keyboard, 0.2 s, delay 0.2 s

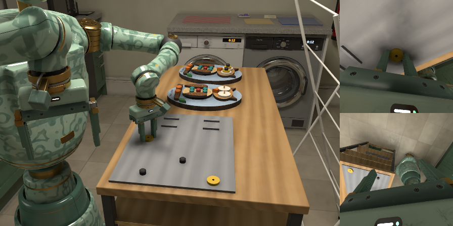R -207 327 513, 0 100 0, -94 0 -35, 110. L -86 572 950, 0 100 -1, -81 -1 -59, 35. Base. Camera 594, -1 45 89, 100 2 0

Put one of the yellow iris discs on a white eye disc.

L> d1 r23 w1 x10
